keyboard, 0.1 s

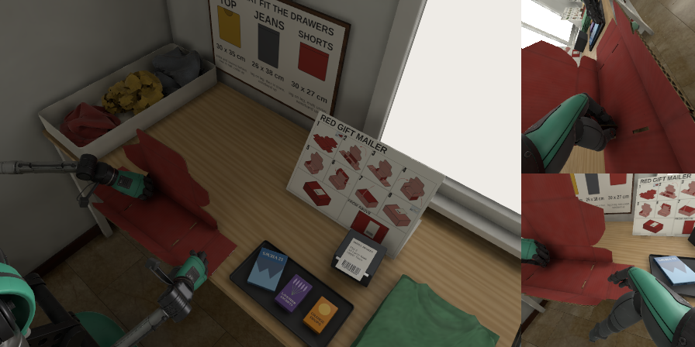R -222 1011 526, -49 76 43, 67 2 74, 96, tips 16 -9 124, 21 102 125, 4 106 125, -12 103 122, -28 102 103. L -388 1055 809, 15 90 40, -94 1 33, 0, tips 15 -38 123, 20 -49 125, 6 -50 125, -12 -51 121, -27 -57 108. Base. Camera 1854, 1 76 65, 100 -1 0

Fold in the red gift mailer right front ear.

R> a2 f5 w14 q1 x4 index 0 1 -1 ring 0 -1 0
